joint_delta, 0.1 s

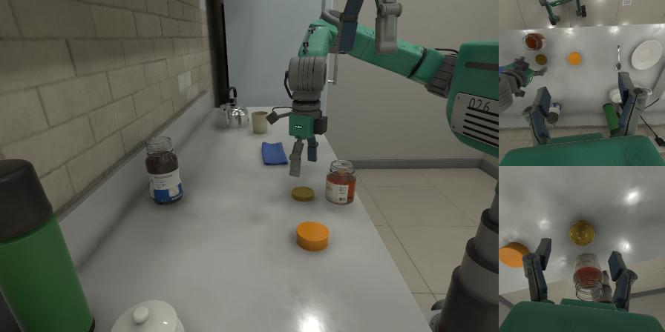R joints 115 22 65 96 -68 -74 -73, 504 -113 987, 0 0 -100, -65 -76 0, 88. L joints 158 -6 22 73 -3 -85 23, 496 110 1261, 0 0 -100, 0 100 0, 100. Torso joints 303. Base. Camera 700 522 1281, -9 -91 -41, -99 11 -4

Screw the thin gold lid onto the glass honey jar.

R484496483504484525506500 L499500500499500500500500 B500500500
